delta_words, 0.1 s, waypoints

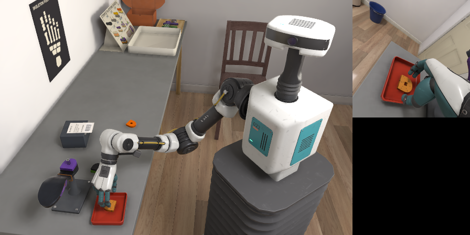R -229 926 721, 0 100 0, -24 0 -97, 53, tips 15 13 124, 24 81 125, 6 81 125, -10 40 61, -22 40 55. Base. Camera 979, 1 60 80, 100 -2 0

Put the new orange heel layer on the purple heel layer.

R right 1 up 1 away 44 cw 17 open 1t500500500i500501500m500500500r500500503l501499503 B500500500
